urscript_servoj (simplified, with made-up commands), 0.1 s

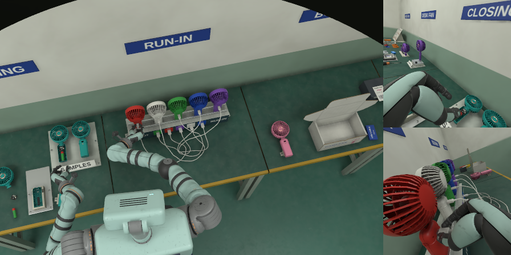R joints 63 -4 -72 43 132 124 -34, 583 -39 169, 90 -13 -41, -17 -98 -6, 3, tips 11 29 103, 13 51 105, 5 38 55. L joints -2 33 -9 144 134 108 -100, 402 310 276, 78 -25 -58, -29 -96 1, 11, tips 13 -23 104, 13 -56 106, 5 -36 62. Torso joints 373. Base. Camera -224 -93 1894, 39 -11 -91, -22 -97 2
right: servoj([1.1007, -0.0729, -1.2526, 0.7538, 2.3111, 2.1708, -0.5911])
right: rq_move(246)
right: set_thumb([0.011, 0.029, 0.103])
right: set_index([0.013, 0.051, 0.105])
right: set_middle([0.005, 0.038, 0.055])
left: servoj([-0.0297, 0.5811, -0.1563, 2.5093, 2.3363, 1.8846, -1.7513])
left: rq_move(220)
left: set_thumb([0.013, -0.023, 0.104])
left: set_index([0.013, -0.056, 0.106])
left: set_middle([0.005, -0.036, 0.062])
set_torso([0.373])
set_base([0.000, 0.000, 0.0000])

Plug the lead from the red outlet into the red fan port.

right: servoj([1.1095, -0.0529, -1.2911, 0.7880, 2.3331, 2.1954, -0.5879])
right: rq_move(211)
right: set_thumb([0.014, 0.020, 0.104])
right: set_index([0.013, 0.058, 0.105])
right: set_middle([0.005, 0.037, 0.063])
left: servoj([-0.0300, 0.5819, -0.1563, 2.5135, 2.3338, 1.8891, -1.7533])
left: set_thumb([0.013, -0.023, 0.105])
left: set_index([0.013, -0.056, 0.105])
left: set_middle([0.005, -0.037, 0.063])
set_base([0.000, 0.000, -0.0001])
